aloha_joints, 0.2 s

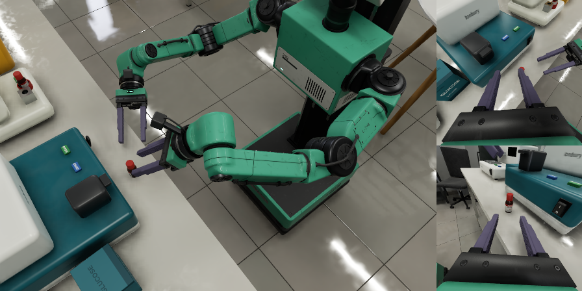R joints 38 38 -16 92 92 -61 139, 622 -144 42, 52 80 -29, 84 -55 0, 48. L joints 85 17 -47 51 -107 71 -18, 659 0 149, 55 -53 -65, -69 -72 1, 40. Torso joints 529. Camera 760 417 843, -33 -42 -85, -79 61 0
[1.488, 0.297, -0.815, 0.898, -1.870, 1.240, -0.312, 0.49, 0.671, 0.660, -0.279, 1.608, 1.611, -1.062, 2.425, 0.60, 0.529]

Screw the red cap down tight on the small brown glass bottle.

[1.480, 0.322, -0.817, 0.938, -1.880, 1.234, -0.287, 0.49, 0.668, 0.668, -0.268, 1.608, 1.625, -1.074, 2.419, 0.60, 0.529]
